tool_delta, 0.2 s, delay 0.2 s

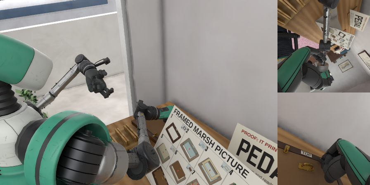R 138 681 962, 49 86 15, 82 -51 25, 0, tips 21 44 80, 17 48 124, 6 43 74, -10 40 66, -22 39 60. L -153 370 811, 49 -38 -79, -18 -93 33, 51, tips 15 -14 124, 24 -79 125, 6 -80 125, -10 -41 66, -22 -39 60. Base. Camera 714, -4 46 89, 100 8 0

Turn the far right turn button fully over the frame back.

R497500501500500500500t500500500i500500500m500500500r500500500l501500500 L500500501500500500501t500500500i500499500m500500500r500500499l500500500 B500500500
